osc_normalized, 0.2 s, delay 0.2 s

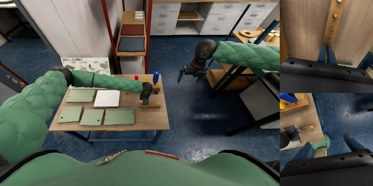R 577 -301 363, 0 0 -100, 0 -100 0, 110. L 590 -47 62, 0 0 -100, -100 2 0, 7. Base. Head 0 54. Camera 137 -4 859, 57 0 -82, 0 -100 0

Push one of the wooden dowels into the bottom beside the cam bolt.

[0.000, 0.000, 0.000, 0.000, 0.000, 0.000, -1.00, 0.001, 0.000, 0.031, 0.000, 0.000, 0.000, 0.99, 0.000, 0.000, 0.000, 0.000, 0.000]
